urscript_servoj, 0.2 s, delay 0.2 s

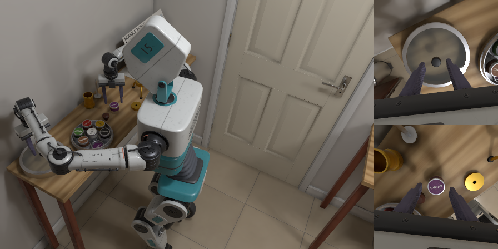R joints 112 48 -110 113 -77 81 -56, 418 -206 78, 0 1 -100, -89 -45 0, 70. L joints 93 30 -85 67 90 -97 11, 576 217 91, -1 0 -100, -44 -90 0, 54. Torso joints 335. Base. Camera -236 985 1305, 14 -68 -72, -95 -28 9
servoj([1.9613, 0.8350, -1.9265, 1.9664, -1.3490, 1.4142, -0.9748]) # right
rq_move(116) # right
servoj([1.6196, 0.5247, -1.4877, 1.1699, 1.5680, -1.6945, 0.1937]) # left
rq_move(148) # left
set_torso([0.335])
set_base([0.000, 0.000, 0.0000])

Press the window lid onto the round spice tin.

servoj([1.9259, 0.8284, -1.9467, 1.9849, -1.4026, 1.3801, -0.9468]) # right
set_base([0.000, 0.000, -0.0002])
